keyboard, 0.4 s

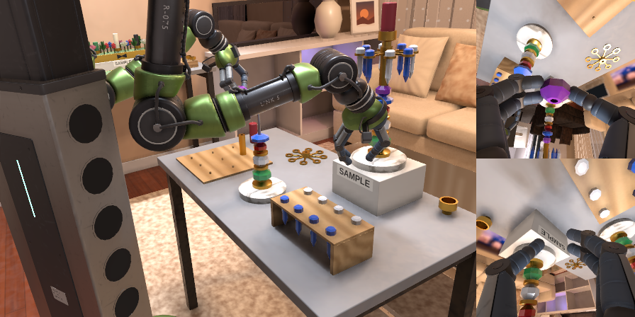R 250 358 828, 4 94 34, -99 0 11, 31, tips 0 -24 146, 12 24 147, -12 24 147. L -7 274 1155, 35 92 -20, 44 3 90, 29, tips 0 23 128, 12 -23 130, -12 -22 130. Base. Camera 538, -3 39 92, 100 7 0

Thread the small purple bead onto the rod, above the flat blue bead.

L> d25 r48 s73 e8 j1 x15
